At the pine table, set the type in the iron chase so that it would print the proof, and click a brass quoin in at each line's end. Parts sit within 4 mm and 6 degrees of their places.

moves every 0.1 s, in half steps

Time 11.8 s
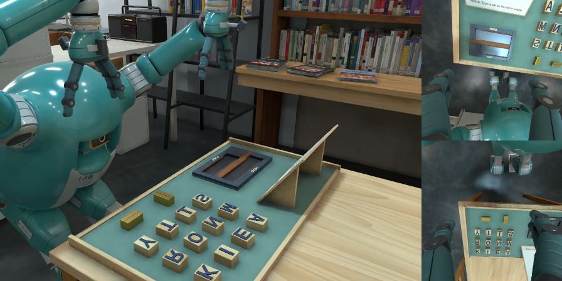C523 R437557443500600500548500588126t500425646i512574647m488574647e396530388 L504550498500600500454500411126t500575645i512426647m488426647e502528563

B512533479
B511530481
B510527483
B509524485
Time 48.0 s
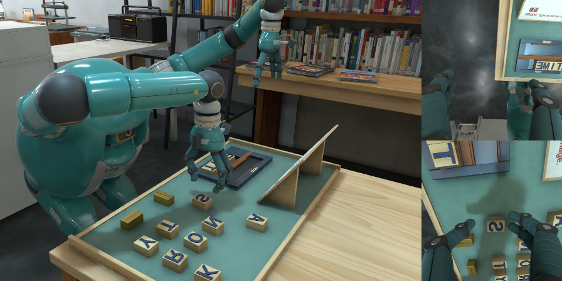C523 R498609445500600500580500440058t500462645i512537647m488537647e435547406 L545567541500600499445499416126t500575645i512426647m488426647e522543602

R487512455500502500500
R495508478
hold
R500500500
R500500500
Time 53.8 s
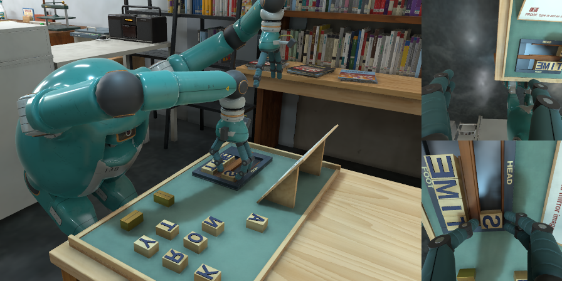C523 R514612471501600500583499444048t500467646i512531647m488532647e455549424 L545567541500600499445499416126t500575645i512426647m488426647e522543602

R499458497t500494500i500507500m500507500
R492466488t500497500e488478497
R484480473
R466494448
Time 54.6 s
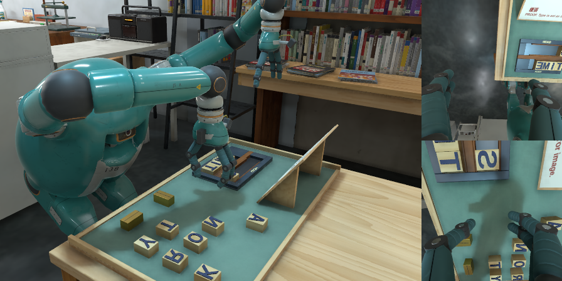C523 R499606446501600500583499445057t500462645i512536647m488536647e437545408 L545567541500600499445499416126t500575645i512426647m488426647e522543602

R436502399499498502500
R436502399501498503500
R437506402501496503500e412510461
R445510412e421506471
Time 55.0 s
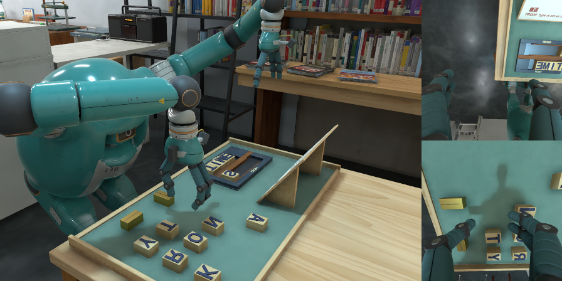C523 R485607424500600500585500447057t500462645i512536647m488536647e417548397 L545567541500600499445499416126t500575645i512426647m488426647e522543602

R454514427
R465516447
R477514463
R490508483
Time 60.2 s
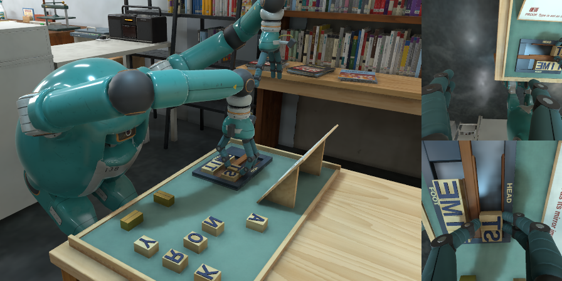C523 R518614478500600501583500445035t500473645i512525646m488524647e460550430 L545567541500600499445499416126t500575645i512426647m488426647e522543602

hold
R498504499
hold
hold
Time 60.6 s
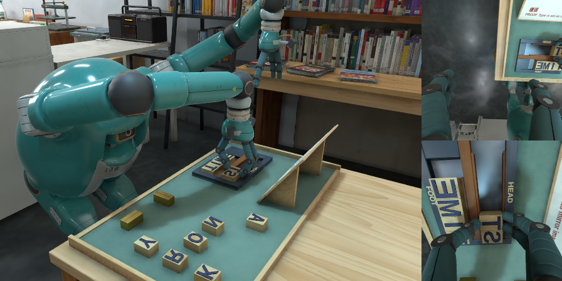C523 R518615478500600501583500445035t500473645i512525646m488525647e460551430 L545567541500600499445499416126t500575645i512426647m488426647e522543603

hold
Rt500508498i500494499m500493499
R500502500t500499500i500499500m500499500
Rt500498500i500501500m500501500
R500500500t500497500i500503500m500503500
R500492500t500497500i500504500m500504500
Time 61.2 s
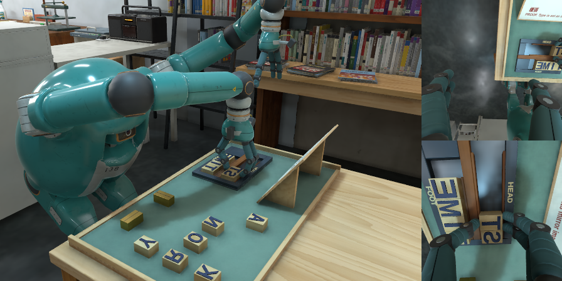C523 R518615478500600501583500445039t500470645i512526647m488526647e460551430 L545567541500600499445499416126t500575645i512426647m488426647e522543602

R500482500t500492500i500509500m500510500
R500468500i500509500m500510500
R499458497t500494500
R496466485e489480495
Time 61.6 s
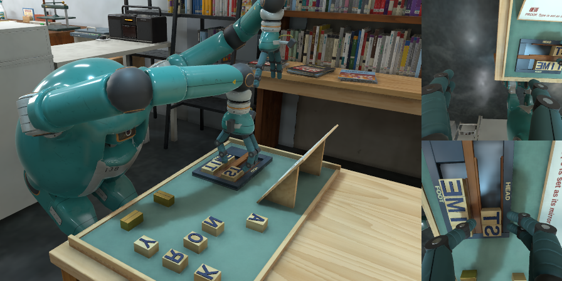C523 R518609477500600501583500445055t500463645i512535647m488535647e459548430 L545567541500600499445499416126t500575645i512426647m488426647e522543602

R489482466e479486478
R476494430e465494451
R466498399499502502500e448500431
R460500379499504502500e436504423
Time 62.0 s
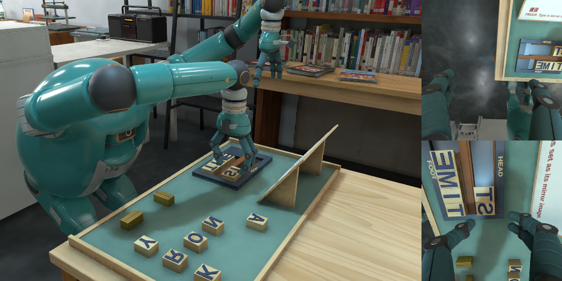C523 R513606463500600500583500444057t500462645i512536647m488537647e451546421 L545567541500600499445499416126t500575645i512426647m488426647e522543602

R457500371500504500500e427506424
R456500369e425506432
R456500369500502500500e424508440
R457504371499504502500e429514449
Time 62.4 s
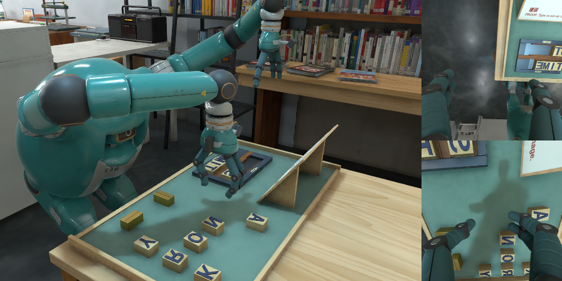C523 R504606435501600501582500443057t500462645i512536647m488537647e434548405 L545567541500600499445499416126t500575645i512426647m488426647e522543602

R458506374499504502500e435514458
R463510387e440512467
R466514404500502500500
R476514430
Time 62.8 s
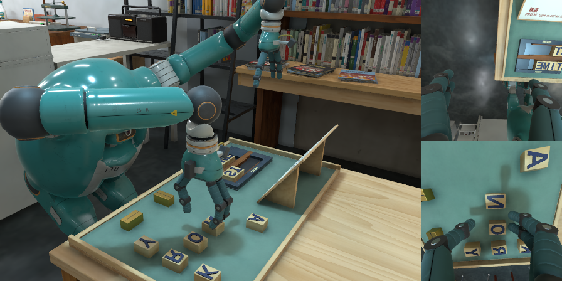C523 R496608410500600501581500441057t500462645i512536647m488537647e421551397 L545567541500600499445499416126t500575645i512426647m488426647e522543603

R485512454499502502500
R493506477
R498504490
hold
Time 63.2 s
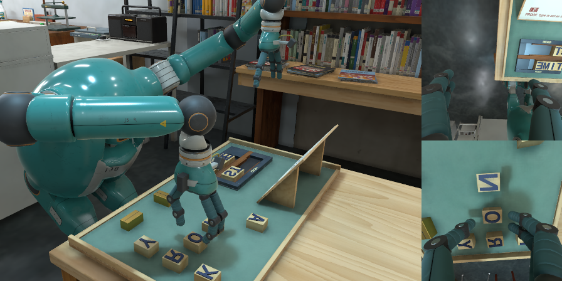C523 R493610403499600501580501440057t500462645i512536647m488537647e419553396 L545567541500600499445499416126t500575645i512426647m488426647e522543603

hold
hold
R501506503498500499500t500505500i500495500m500495500
R502514501
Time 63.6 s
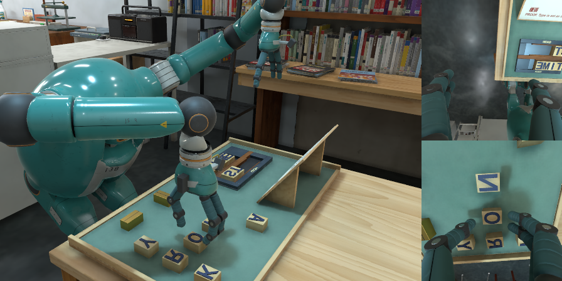C523 R494611403500600500580500440054t500464645i512535647m488535647e419553396 L545567541500600499445499416126t500575645i512426647m488426647e522543602

R502522501i500495500m500495500
R502524501t500505500i500495500m500495500
R500518500t500505500i500495500m500495500
R500510500i500495500m500495500
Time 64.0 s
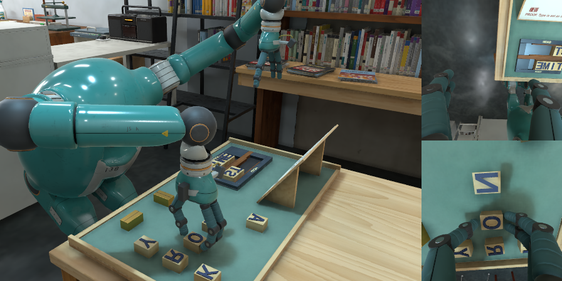C523 R494615403500600500580500440042t500470645i512529647m488529647e419555395 L545567541500600499445499416126t500575645i512426647m488426647e522543602

R500504500t500505500i500495500m500494500
Rt500505500i500495500m500494500
Rt500501500i500495500m500494500
Rt500503499i500497499m500497499
Rt500510497i500493498m500493498
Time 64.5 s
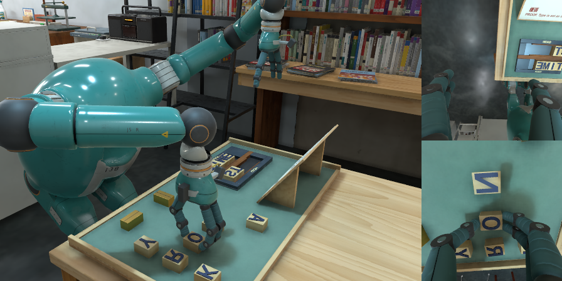C523 R494616403500600500580500440037t500471646i512525647m488525647e419555395 L545567541500600499445499416126t500575645i512426647m488426647e522543602

Rt500517494i500489496m500489496
R500492500t500517495
R500478500t500517495i500488496m500487496
R502462501
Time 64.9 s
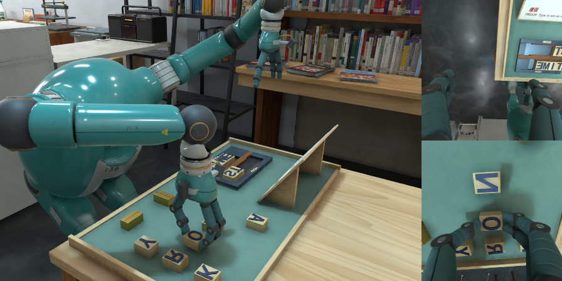C523 R494614403500600500580500440035t500473645i512525646m488525647e419554396 L545567541500600499445499416126t500575645i512426647m488426647e522543602

R502456505e501480507
R508464521e507480510
R514478541e518484513
R525490571500498500500e534490517
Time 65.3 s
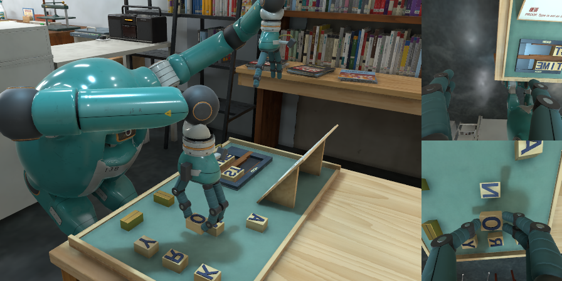C523 R495606408500600500580500440035t500473645i512525646m488525647e421550398 L545567541500600499445500416126t500575645i512426647m488426647e522543602

R535498594e548488526
R540500607
R540500612500498500500
R540500612501498498500
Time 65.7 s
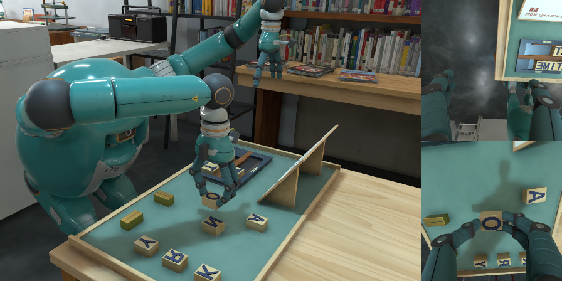C523 R503606430500600500581500441035t500473645i512525646m488525647e433548404 L545567541500600500445500416126t500575645i512426647m488426647e522543602

R538500611501498498500e562492547
R540500612e564488557
R541500610500498500500e564490563
R539500609e564498568
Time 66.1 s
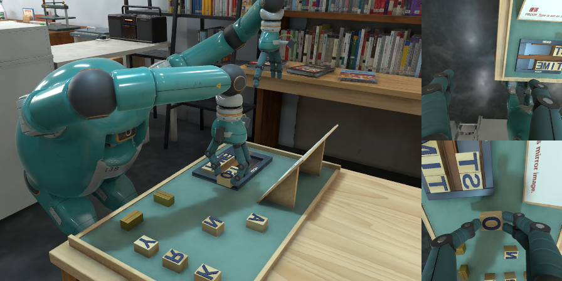C523 R512606455500600500582500442035t500473645i512525646m488525647e447546417 L545567541500600500445500416126t500575645i512426647m488426647e522543602

R540502607501498498500e560498573
R537506600
R533508589501498498500
R525508571
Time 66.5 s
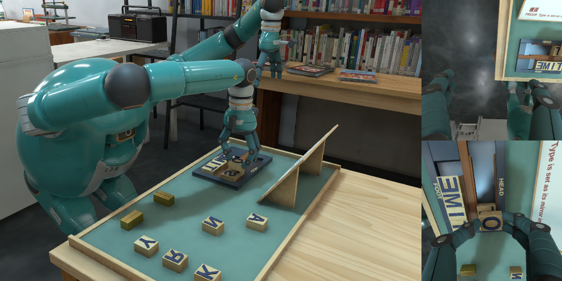C523 R520607477500600500583500443035t500473645i512525646m488525647e459547432 L545567541500600500445500416126t500575645i512426647m488426647e522543602

R517506549
R509502528
R505502513
hold
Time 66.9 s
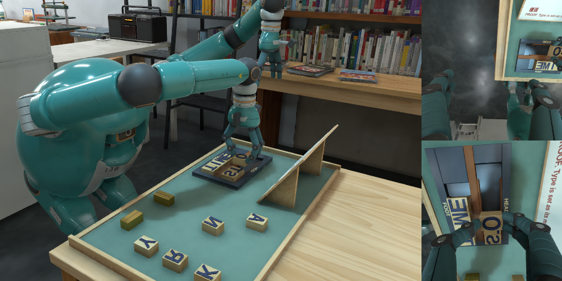C523 R522608485500600500583500444035t500473645i512525646m488525647e463548438 L545567541500600500445500416126t500575645i512426647m488426647e522543602

hold
hold
hold
R500504500
R499510497499500502500
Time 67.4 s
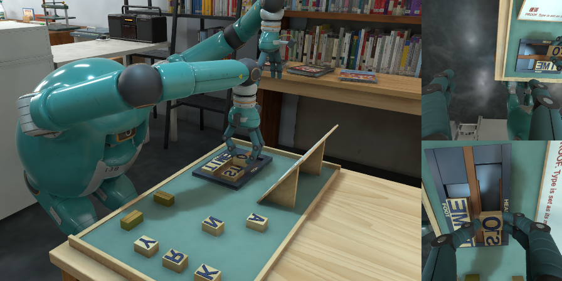C523 R522609484500600500583500444035t500473645i512525646m488525647e463549438 L545567541500600499445499416126t500575645i512426647m488426647e522543602

R499514497
R500516500
R499520502
R500520500
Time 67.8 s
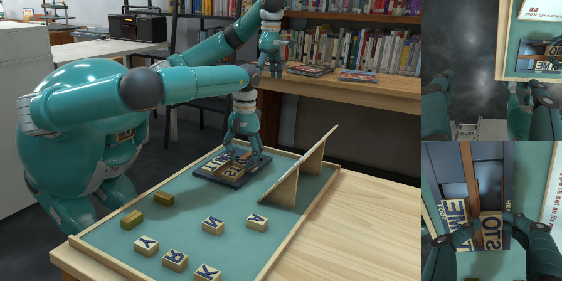C523 R522613484500600500583500444035t500473645i512525646m488525647e464550438 L545567541500600499445499416126t500575645i512426647m488426647e522543602

R501516498
R499510497e500498500
R498508499
R498504499
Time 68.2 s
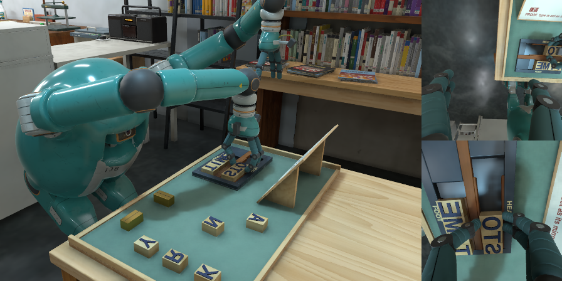C523 R522615484500600500583500444035t500473645i512525646m488525647e464551437 L545567541500600499445499416126t500575645i512426647m488426647e522543602

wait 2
R501500498t500512497i500491498m500490498
R501502498t500504499i500497499m500497499
Rt500499500i500501500m500501500
R500500500t500498500i500502500m500502500
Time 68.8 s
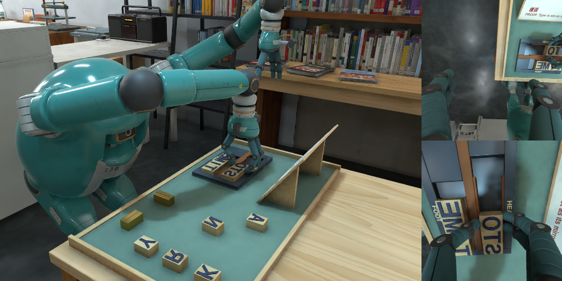C523 R522615484500600500583500444037t500472645i512526646m488526647e464551437 L545567541500600499445499416126t500575645i512426647m488426647e522543603

R500492500t500497500i500503500m500503500
R500482500t500496500i500504500m500504500
R500466500t500491500i500509500m500510500
R499458497
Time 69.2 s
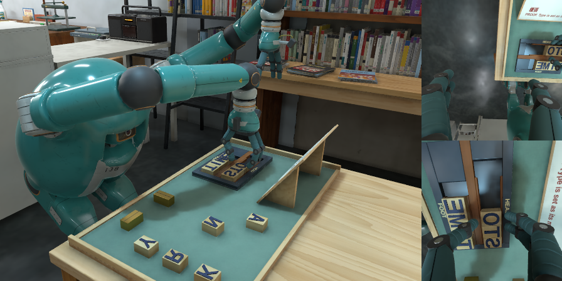C523 R522610484500600500583500444049t500466645i512532646m488532647e463549438 L545567541500600499445499416126t500575645i512426647m488426647e522543602

R493468486i500507500
R487482470500498500500m500503500
R475492438e468490449
R464498409502498501500e452492426
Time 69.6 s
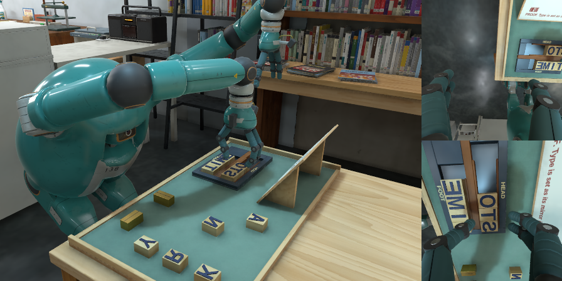C523 R518606474500600500583500444058t500462645i512537646m488537647e459547431 L545567541500600499445499416126t500575645i512426647m488426647e522543602

R455500390502498501500e440498414
R452502382e433502415
R451502380499498502500e429506423
R451502380499496502500e426508430
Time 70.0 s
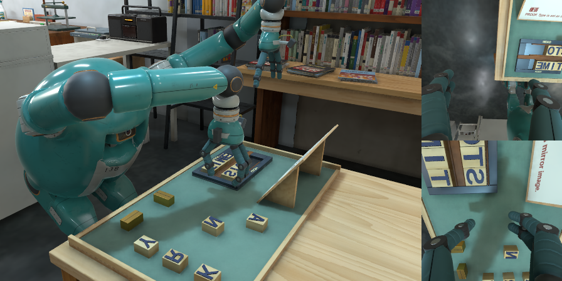C523 R508606448500600500584500446058t500462645i512537646m488537647e444547413 L545567541500600499445499416126t500575645i512426647m488426647e522543603

R451500380e425508438
R451500380e422508445
R453500380499498502500e426510454
R453500380e428510461
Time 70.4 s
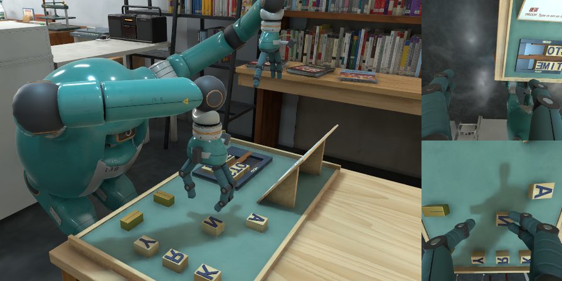C523 R497606421500600500585500447058t500462645i512537646m488537647e427549401 L545566541500600499445499416126t500575645i512426647m488426647e522543603

R452502382500498500500e431510467
R453506385
R459510396497498501500
R465514412497498501500
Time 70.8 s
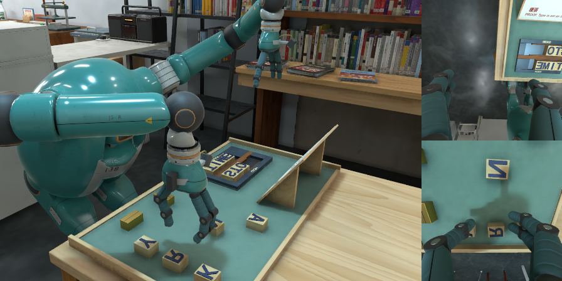C523 R488608397500600500586500449058t500462645i512537646m488537647e414552395 L545567541500600499445499416126t500575645i512426647m488426647e522543602

R476514437500498500500
R483512460500498500500
R492508479
R497504492
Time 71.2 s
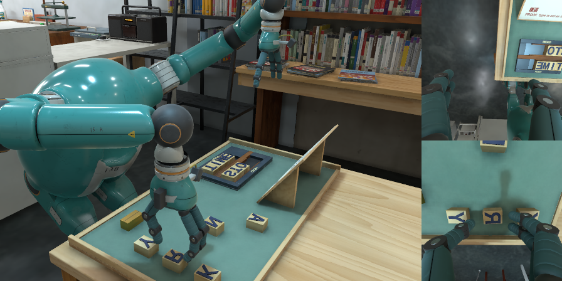C523 R484610389500600500586500450058t500462645i512537646m488537647e409554393 L545567541500600499445499416126t500575645i512426647m488426647e522543602

hold
R500500500
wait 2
R503506499t500505500i500495500m500495500
R503514499500502500500
R502522501m500495500
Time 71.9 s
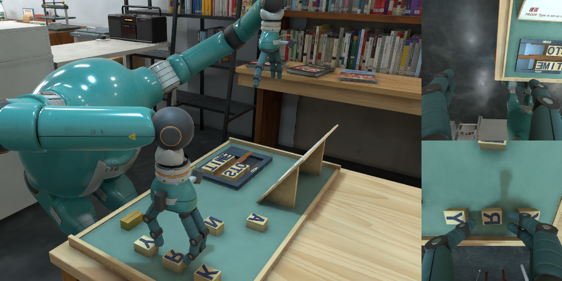C523 R485612389500600500586500449052t500465645i512534646m488534647e410555393 L545567541500600499445499416126t500575645i512426647m488426647e522543602

R500524500t500505500i500495500m500495500
R500518500t500504500i500495500m500495500
R500512500t500504500i500495500m500495500e504494502
Rt500504500i500495500m500495500e499494502
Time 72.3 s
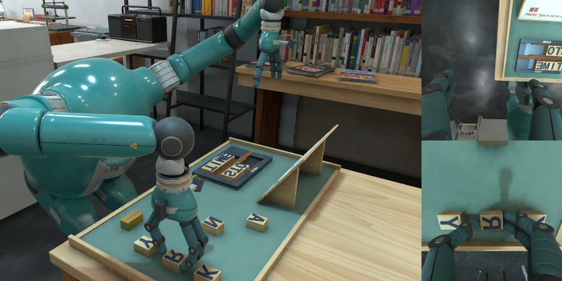C523 R485616389500600500586500449042t500470645i512529646m488529647e410556393 L545567541500600499445499416126t500575645i512426647m488426647e522543602

Rt500504500i500495500m500495500
Rt500504500i500495500m500495500
Rt500502500i500499500m500498500
Rt500508498i500495499m500494498
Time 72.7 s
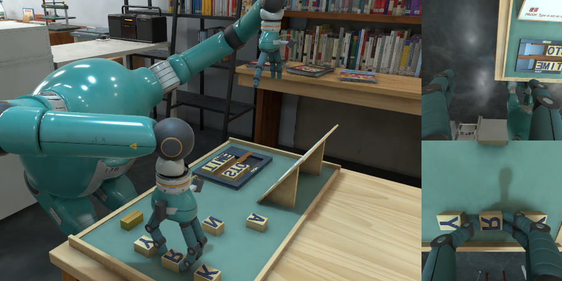C523 R485616389500600500586500449037t500471646i512526647m488526647e410555393 L545567541500600499445499416126t500575645i512426647m488426647e522543602

R500498500t500515495i500490497m500490496
R500490500t500517494i500488496m500488496
R500480500t500517495i500487496m500487496
R502464501
